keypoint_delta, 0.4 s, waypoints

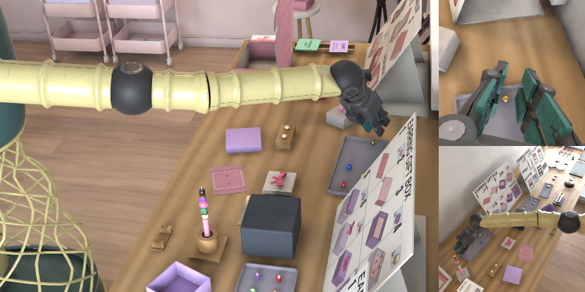R 328 883 1425, 43 80 42, 71 -1 -70, 22. Camera 945, -5 54 84, 100 8 0

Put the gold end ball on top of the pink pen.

R501525499502500496496500503
